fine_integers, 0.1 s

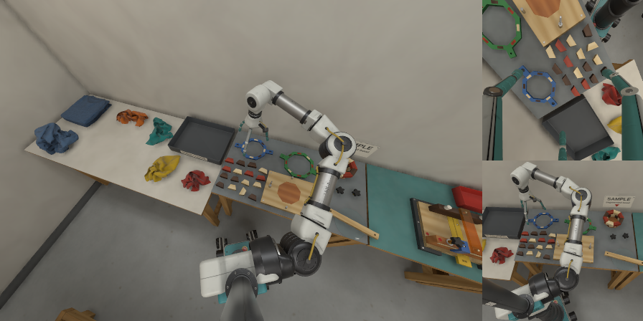R 587 -175 298, 1 5 -100, 5 100 5, 175, tips 0 -96 200, 83 48 200, -83 48 200. Base. Camera 54 -21 1044, 49 -9 -87, -19 -98 0
58703,-17467,29768,768,31287,739,17490,0,-9620,19957,8323,4797,19962,-8323,4798,19961,0,0,0

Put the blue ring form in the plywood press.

65901,-18834,23122,1571,31068,833,17490,0,-9617,19958,8319,4794,19963,-8318,4795,19963,0,0,0
